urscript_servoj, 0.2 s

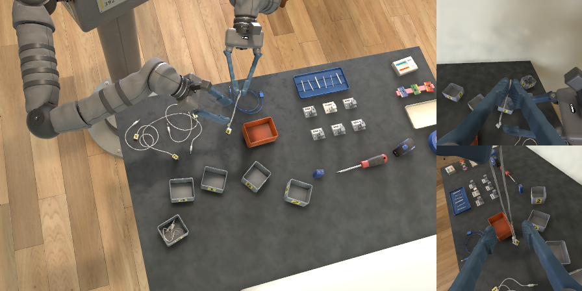R joints 74 31 -66 112 78 -75 -128, 594 39 1087, 53 58 -62, 74 -68 0, 46. L joints 64 31 -34 117 84 -97 -127, 610 62 1216, 69 -55 -47, -62 -78 0, 0. Camera 941 -390 2226, -22 28 -93, 60 80 10
servoj([1.2916, 0.5417, -1.1594, 1.9517, 1.3608, -1.3032, -2.2352]) # right
rq_move(161) # right
servoj([1.1145, 0.5382, -0.6019, 2.0504, 1.4652, -1.6847, -2.2141]) # left
rq_move(255) # left

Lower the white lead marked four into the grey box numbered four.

servoj([1.3123, 0.4708, -1.1799, 1.8529, 1.3731, -1.3110, -2.2628]) # right
rq_move(243) # right
servoj([1.1139, 0.5383, -0.6012, 2.0503, 1.4655, -1.6835, -2.2155]) # left
